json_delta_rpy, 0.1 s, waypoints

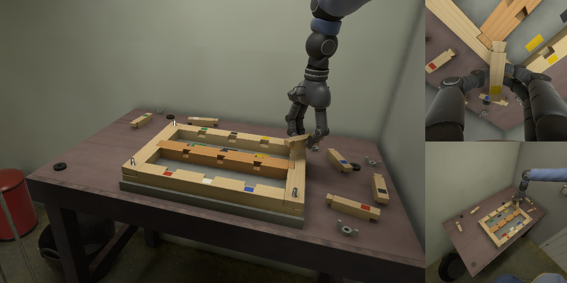R 671 -630 131, 0 -1 -100, 77 64 -1, 20, tips 0 -21 175, 15 22 178, -15 21 178. Base. Camera -142 -558 499, 87 22 -45, 26 -97 3

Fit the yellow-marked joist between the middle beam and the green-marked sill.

{"arm": {"position": {"x": 9.1, "y": 43.8, "z": 0.0}, "rotation": {"roll": 0.3, "pitch": -0.1, "yaw": 17.8}, "grip": 0.04, "thumb": {"thumb_x": 0.0, "thumb_y": 27.3, "thumb_z": -12.6}, "index": {"index_x": 0.0, "index_y": -21.9, "index_z": -8.9}, "middle": {"middle_x": 0.0, "middle_y": -23.1, "middle_z": -8.9}}}
